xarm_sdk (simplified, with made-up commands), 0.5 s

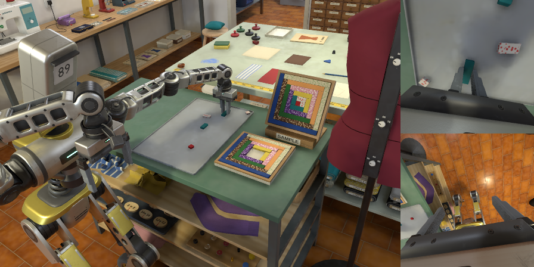R 394 -86 369, 0 0 -100, 0 -100 0, 110. L 173 786 22, 0 0 -100, -100 0 0, 18. Base. Camera 1002 -487 927, -51 65 -56, 82 57 -8
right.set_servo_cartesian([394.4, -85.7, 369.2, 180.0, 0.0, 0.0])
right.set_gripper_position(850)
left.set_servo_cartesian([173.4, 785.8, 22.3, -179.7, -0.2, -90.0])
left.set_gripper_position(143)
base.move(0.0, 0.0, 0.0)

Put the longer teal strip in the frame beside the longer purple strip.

left.set_servo_cartesian([181.6, 778.7, 62.8, -179.8, -0.2, -87.5])
left.set_gripper_position(0)
